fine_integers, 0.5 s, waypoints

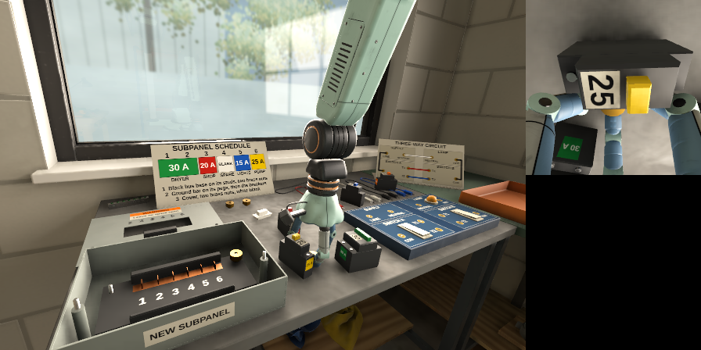R 381 -18 15, 0 0 -100, 94 -34 0, 20, tips 0 -18 145, 16 9 145, -15 9 145. Base. Camera 32 279 330, 86 -41 -30, -42 -91 5
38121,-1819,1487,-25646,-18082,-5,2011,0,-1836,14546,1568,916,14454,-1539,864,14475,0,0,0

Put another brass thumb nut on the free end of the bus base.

38144,-1818,3875,-25647,-18080,-8,446,0,-738,14088,321,124,13787,-195,118,13851,-4,0,0
